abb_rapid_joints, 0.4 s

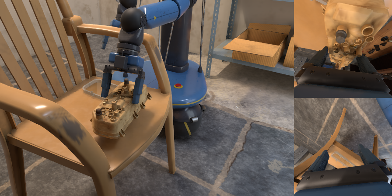R joints -47 -22 115 -22 -70 -5, 348 -46 512, 53 4 -85, -70 58 -41, 94. L joints 1 19 73 -7 -63 14, 663 251 527, 49 12 -86, -24 97 0, 91. Torso joints 409. Camera 1138 681 905, -70 -49 -52, -57 82 0
T_ROB_R: MoveAbsJ [-46.9,-21.7,114.5,-22.5,-69.5,-4.6], vmax, fine, tool0;
T_ROB_R: g_MoveTo 94.0;
T_ROB_L: MoveAbsJ [1.0,19.3,73.3,-7.2,-63.2,14.4], vmax, fine, tool0;
T_ROB_L: g_MoveTo 90.5;
Set_torso [409.0];

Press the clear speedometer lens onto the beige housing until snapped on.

T_ROB_R: MoveAbsJ [-45.0,-22.3,104.8,-29.4,-44.9,-2.2], vmax, fine, tool0;
T_ROB_L: MoveAbsJ [-9.4,17.0,79.0,-21.9,-74.6,47.4], vmax, fine, tool0;
T_ROB_L: g_MoveTo 80.6;
